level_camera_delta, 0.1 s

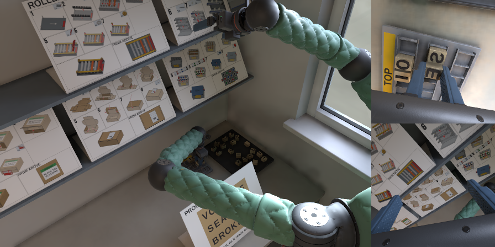R 57 498 982, -61 51 60, 79 46 41, 110. L -1 1400 1227, 0 100 0, 55 0 -84, 25. Base. Camera 1442, -3 67 74, 100 5 0

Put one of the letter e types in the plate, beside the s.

R500500500 L500506500500500500475 B500500500
